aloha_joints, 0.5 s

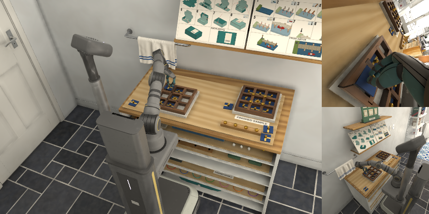R joints -11 63 25 44 -42 103 118, 543 113 74, -21 14 -97, -9 -99 -12, 5, tips 13 30 104, 18 46 105, 3 50 105. Torso joints 446. Base. Camera -837 -626 1341, 63 38 -68, 43 -90 -11
[-0.185, 1.092, 0.432, 0.760, -0.733, 1.797, 2.056, 0.06, 0.013, 0.030, 0.104, 0.018, 0.046, 0.105, 0.003, 0.050, 0.105, 0.446, 0.000, 0.000, 0.000]

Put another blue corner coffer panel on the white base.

[-0.230, 1.030, 0.387, 0.939, -0.793, 1.691, 2.225, 0.00, 0.012, 0.034, 0.103, 0.018, 0.046, 0.105, 0.003, 0.046, 0.104, 0.445, 0.000, 0.000, 0.000]
